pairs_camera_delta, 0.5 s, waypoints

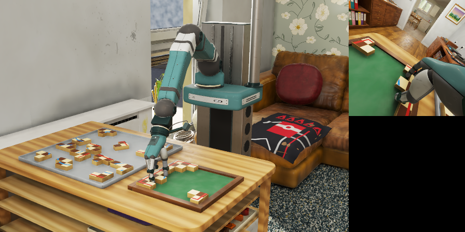R -50 203 1441, 16 97 16, -57 22 -79, 36, tips 16 12 125, 15 83 126, 7 43 68. Base. Camera 610, 0 -96 -27

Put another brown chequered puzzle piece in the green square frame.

position x=+0 y=-10 z=-3 grip=+8 thumb thumb_x=+0 thumb_y=-6 thumb_z=+0 index index_x=+0 index_y=+5 index_z=+0 middle middle_x=+0 middle_y=+0 middle_z=+5 | base forward=+0 left=+0 turn_left=+0.0
